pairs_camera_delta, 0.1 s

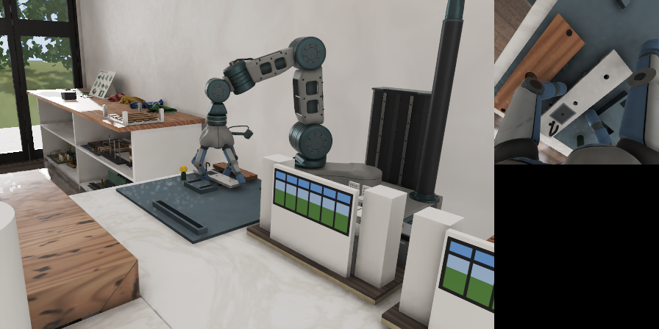R -95 32 1233, -3 96 28, -76 16 -63, 54, tips 0 -36 157, 124 0 138, 0 36 157, -124 0 138. Base. Camera 404, 3 -96 -28

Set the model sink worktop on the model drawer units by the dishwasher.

position x=+0 y=+0 z=+0 grip=-9 thumb thumb_x=+0 thumb_y=+5 thumb_z=+0 index index_x=+0 index_y=+0 index_z=+0 middle middle_x=+0 middle_y=-4 middle_z=+0 ring ring_x=+0 ring_y=+0 ring_z=+0 | base forward=+0 left=+0 turn_left=+0.0
